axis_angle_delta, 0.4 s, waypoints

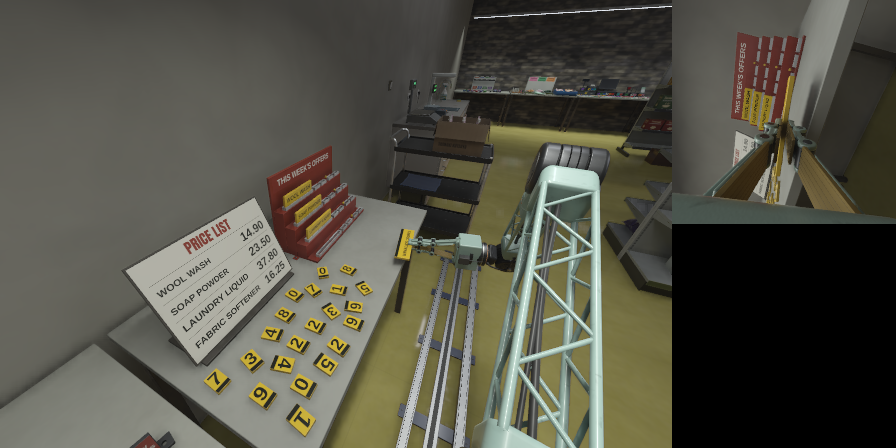R 737 -462 47, 68 73 -7, 0 -10 -100, 8. Base. Head -23 32. Camera 62 175 689, 78 -33 -53, -39 -92 0

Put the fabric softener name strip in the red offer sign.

position: 3.7 4.6 4.0; rotation: -0.57 -0.15 0.81 25.8; gripper: 0.6
base: 0.0 0.0 0.0
